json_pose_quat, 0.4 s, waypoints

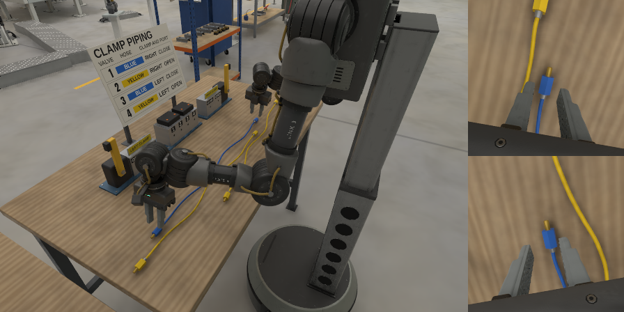R 390 -231 905, 12 -14 -98, -99 1 -12, 33. L 397 501 906, 0 21 -98, 100 -1 0, 29. Base. Camera -56 881 1572, 36 -70 -61, -89 -45 0
{"right": {"position": [0.390, -0.231, 0.905], "rotation": [0.007, 0.699, -0.709, 0.094], "gripper": 0.033}, "left": {"position": [0.397, 0.501, 0.906], "rotation": [0.073, -0.705, -0.701, -0.074], "gripper": 0.029}, "base": [0.000, 0.000, 0.000]}

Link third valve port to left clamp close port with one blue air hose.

{"right": {"position": [0.391, -0.232, 0.865], "rotation": [0.079, 0.701, -0.705, 0.077]}, "left": {"position": [0.401, 0.502, 0.865], "rotation": [0.073, -0.709, -0.698, -0.074]}}
